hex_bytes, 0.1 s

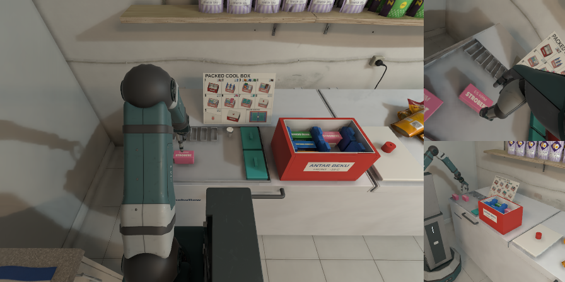R -140 728 633, -1 98 -18, 1 18 98, 40, tips 15 9 125, 15 85 126, 6 43 74. Base. Head -90 48. Camera 865, 0 74 67, 100 0 0

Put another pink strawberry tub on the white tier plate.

8088208817F480A7F494B800800800800800800800800800800800800800800
